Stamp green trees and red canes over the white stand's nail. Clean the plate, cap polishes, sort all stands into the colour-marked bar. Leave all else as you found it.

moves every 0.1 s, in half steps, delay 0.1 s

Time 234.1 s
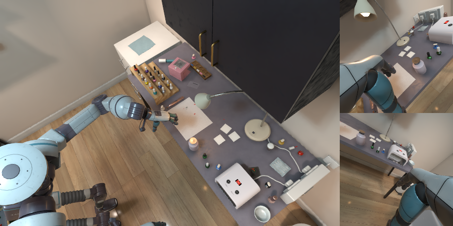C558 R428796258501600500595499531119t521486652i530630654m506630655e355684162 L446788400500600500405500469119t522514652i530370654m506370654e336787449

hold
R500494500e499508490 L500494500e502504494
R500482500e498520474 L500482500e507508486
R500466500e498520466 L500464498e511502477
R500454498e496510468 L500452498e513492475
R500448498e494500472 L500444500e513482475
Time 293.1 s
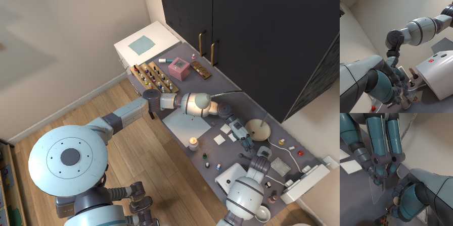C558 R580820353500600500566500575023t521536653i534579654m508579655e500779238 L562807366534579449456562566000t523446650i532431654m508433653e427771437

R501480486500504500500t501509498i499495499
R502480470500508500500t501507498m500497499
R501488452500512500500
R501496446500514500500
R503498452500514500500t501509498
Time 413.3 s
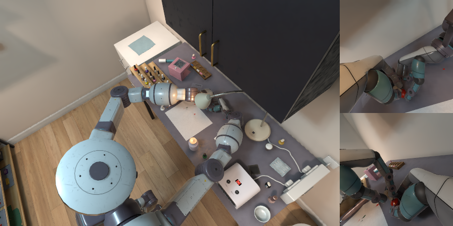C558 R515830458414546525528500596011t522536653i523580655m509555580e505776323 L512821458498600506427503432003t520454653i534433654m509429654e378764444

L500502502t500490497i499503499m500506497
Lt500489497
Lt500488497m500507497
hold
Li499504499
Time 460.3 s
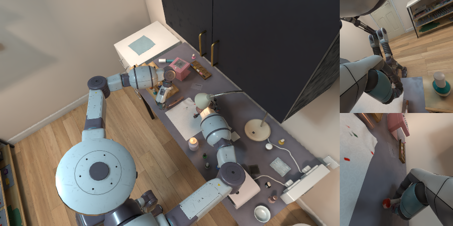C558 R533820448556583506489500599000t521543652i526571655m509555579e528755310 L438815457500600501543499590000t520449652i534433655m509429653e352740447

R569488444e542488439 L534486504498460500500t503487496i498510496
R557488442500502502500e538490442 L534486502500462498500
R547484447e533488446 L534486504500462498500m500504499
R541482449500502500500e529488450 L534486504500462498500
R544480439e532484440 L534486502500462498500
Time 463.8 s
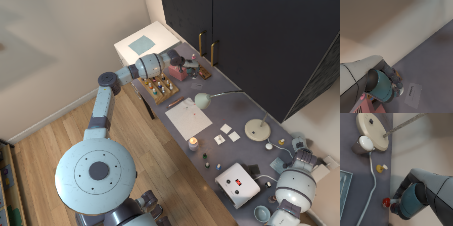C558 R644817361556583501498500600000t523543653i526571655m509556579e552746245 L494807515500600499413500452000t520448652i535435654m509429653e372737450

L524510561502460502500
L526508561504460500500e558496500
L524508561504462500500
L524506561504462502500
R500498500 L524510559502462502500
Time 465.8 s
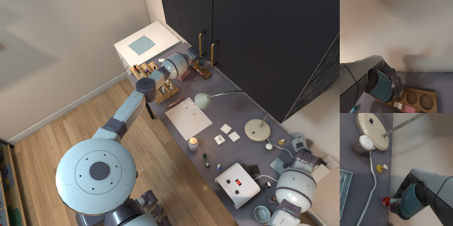C558 R644818361556583501498500600000t525543653i525571655m509556578e552746246 L509821546500600500468500405000t520448652i535435654m509429653e423745439

R498512500 L490526497
R500512500 L498520498
R502506500 L502512498
L502510500
L504506502
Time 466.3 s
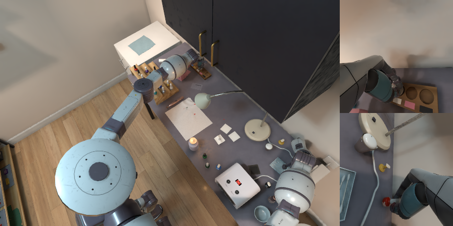C558 R644820361556583501498500600000t524543653i525571655m509556578e551747246 L507824546500600501468501405000t520448652i535435654m509429653e421747439

hold
R500502502t499515495 L500504502
hold
R500502500 L496504500
R500502500 L496502498
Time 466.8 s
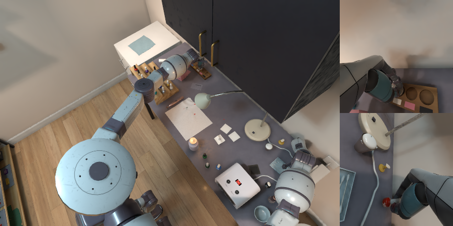C558 R643820361556583501498500600000t522544653i525571655m509556578e551747246 L507824546500600500468500405000t520448652i535435654m509430653e421747439

hold
L500502496500500500500
L504502496
hold
R500502500 L506500502
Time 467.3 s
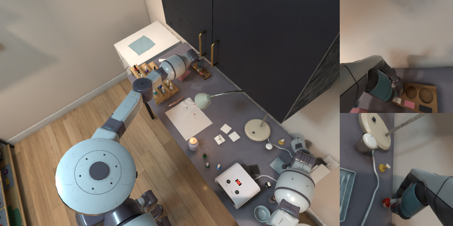C558 R643820361556583501498500600000t522544653i525571655m509556578e551748246 L507824546500600500468500405000t520448652i535436654m509429653e419746440

L504500504
R500502500 L502502504
L496502506
L494502504
R500500500 L496502500
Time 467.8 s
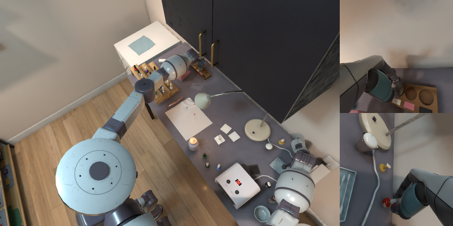C558 R643820361556583501498500600000t522544653i525571655m509556578e551748246 L508825546500600500468500405000t520448652i535436654m509429653e422747439

R500502500 L498504498
L500504496
hold
hold
hold
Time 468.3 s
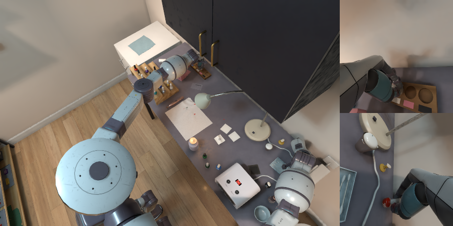C558 R643821361556583501498500600000t522544653i525571655m509556578e551748246 L507825546500600500468500405000t520448652i535436654m509429653e421747439

R500502500 L502502500
R500504500 L502506500
R500506500 L502508500
R500506500 L500508500
hold
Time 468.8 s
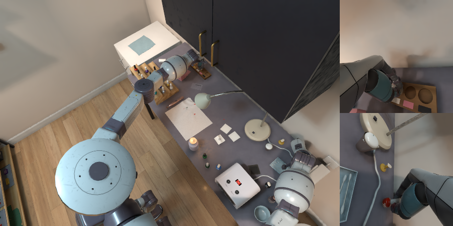C558 R643822361556583501498500600000t522544653i525571655m509556578e551749246 L507825546500600501468501405000t520448652i535436654m509430653e422748439

L500506500
hold
L500504500
hold
R500502502
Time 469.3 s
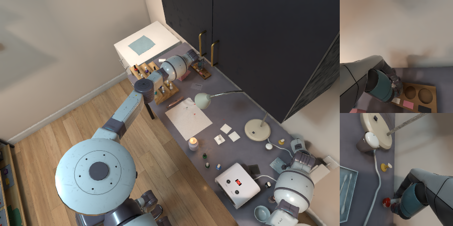C558 R643822361556583501498500600000t522544653i525571655m509556578e551749246 L507825546500600501468501405000t520448652i535436654m509429653e421747439

hold
hold
Rt502515495
R502502500
hold
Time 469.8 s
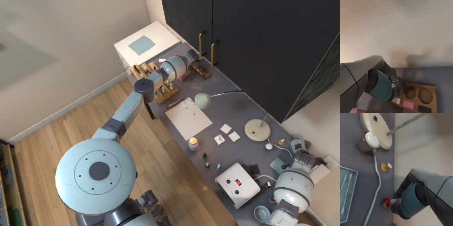C558 R643822361556583501498500600000t522544653i525571655m509556578e551749246 L507825546500600501468501405000t520448652i535436654m509429653e421747439

hold
L500502500
L498500500
L498500502
L498502502
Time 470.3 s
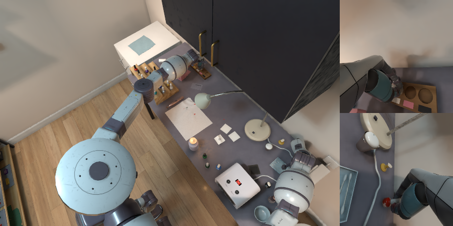C558 R643822361556583501498500600000t522544653i525571655m509556578e551749246 L507825546500600500468500405000t520448652i535436654m509429653e421747439

L498502502
L498504502
hold
L500506500
hold
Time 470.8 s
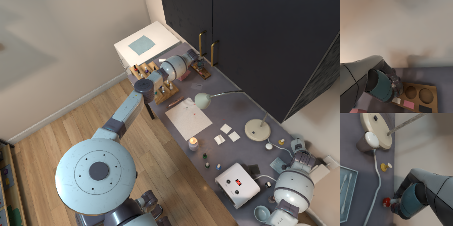C558 R643822361556583501498500600000t522544653i525571655m509556578e551749246 L507825546500600500468500405000t520448652i535436654m509429653e422748439

L500506500
hold
hold
L500504498
hold
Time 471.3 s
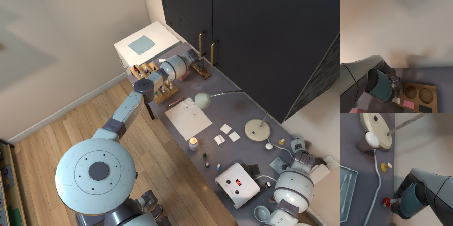C558 R643822361556583501498500600000t522544653i525571655m509556578e551749246 L507825546500600501468501405000t520448652i535436654m509429653e422748439

hold
L502504500
hold
hold
Rt501508498i501492498 Lt504479492i496512496m499508496
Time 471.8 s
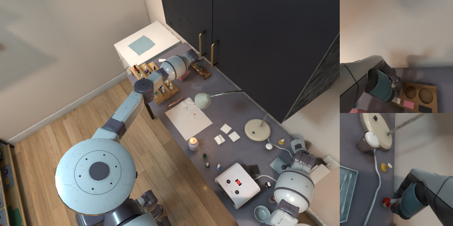C558 R643822361556583501498500600000t522544653i525571655m509556578e551749246 L507825546500600501468501405000t520448652i535436654m509429653e421748439

Rt501500500i500499500 Lt504475489i496514495m499510495
Rt500499500i500501500 L502502498t504483493i497509496m500508497
Lt502497499i499499499m500503500
Rt500500499i500501500 Lt501507502i500492501m501498502
Rt500499500 Lt501509502i501492501
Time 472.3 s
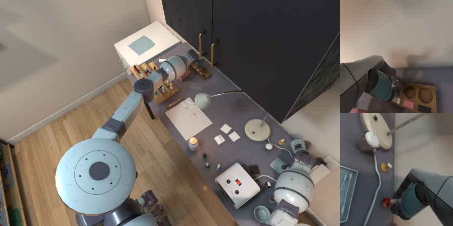C558 R643822361556583501498500600002t522541653i524573655m509556578e551749246 L507825546500600500468500405000t521448652i534436654m508431653e421747439

Rt500497500i500503500 Lt501509501i500493500m501498501
Rt500497500i500503499 Lt500504500i499495500
Rm500500502
Ri499502500m500499506 Lt500499500i498498501
Rm500500507 L500502502
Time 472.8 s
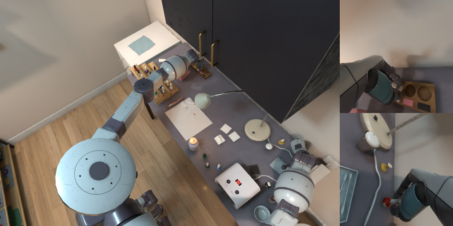C558 R644822361556583501498500600007t522538653i524577655m509555581e551749246 L507825546500600500468500405008t521456653i534427655m509429654e421747439

Rt500498500i499504500m500500505 Lt500502500i498497500m501497500
Lm501496501
Rm500500503 Li499498500m501496501
Rt499496500i499503500 L500500500t500503500i499498500m501495501
Rm500500503 Lm501495501
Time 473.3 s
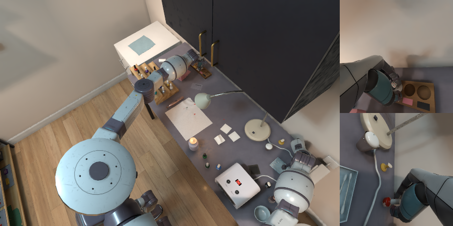C558 R644822361556583501498500600011t522537653i523581655m509555587e551749246 L507825546500600500468500405012t521458653i533424655m509426654e422748439

Rt500496500i500503500m500500503 L500500500t500504500i499497499m501493500
Ri500502500 L500498500t500502500i499499499
Rm500500503 Lt500504500i499497499m501492500
L500496500i499499500
hold
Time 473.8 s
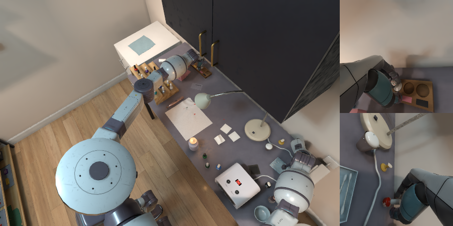C558 R644822361556583501498500600017t522532653i523584655m509555592e551749246 L507825546500600500468500405025t521463653i534417655m509418654e421747439

Rm500500501 Li498503500
Lm500498501
Li498505499m500499501
Li499505499
Li499505499m501500501
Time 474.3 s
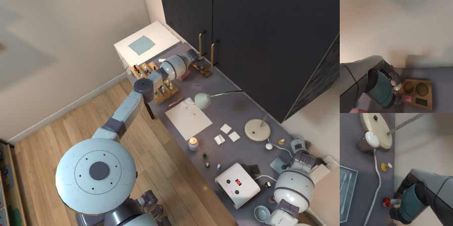C558 R644822361556583501498500600017t521532653i523584655m509555593e551749246 L507825546500600500468500405025t521464653i533418655m508418654e421747439

Li499505499
Lm501500501
Li499504499
hold
R496492500 L500502500502500500500m501499500
